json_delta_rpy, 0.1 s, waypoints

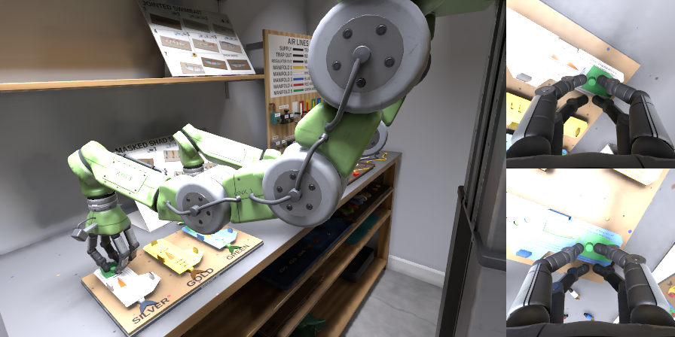R 573 -21 43, 0 0 -100, 99 17 0, 13, tips 18 -17 147, 18 12 145, -18 10 146, -18 -10 146. L 621 228 43, 0 0 -100, 96 27 0, 14, tips 18 16 146, 18 -13 146, -18 -11 146, -18 10 146. Base. Camera 31 554 439, 49 -82 -29, -87 -49 -6

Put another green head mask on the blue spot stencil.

{"right": {"position": {"x": 0.1, "y": 0.1, "z": -0.3}, "rotation": {"roll": 0.2, "pitch": -0.1, "yaw": -0.3}, "grip": 0.19, "thumb": {"thumb_x": 0.0, "thumb_y": -1.0, "thumb_z": 0.0}, "index": {"index_x": 0.0, "index_y": 10.2, "index_z": 2.0}, "middle": {"middle_x": 0.0, "middle_y": 7.6, "middle_z": 1.1}, "ring": {"ring_x": 0.0, "ring_y": -7.7, "ring_z": 1.1}}, "left": {"position": {"x": 0.0, "y": 0.1, "z": 0.2}, "rotation": {"roll": -0.4, "pitch": 0.1, "yaw": 0.1}, "grip": 0.21, "thumb": {"thumb_x": 0.0, "thumb_y": 7.0, "thumb_z": 1.0}, "index": {"index_x": 0.0, "index_y": -5.4, "index_z": 0.1}, "middle": {"middle_x": 0.0, "middle_y": -6.6, "middle_z": 0.0}, "ring": {"ring_x": 0.0, "ring_y": 6.6, "ring_z": 0.0}}, "base": {"forward": 0.0, "left": 0.8, "turn_left": 0.0}}
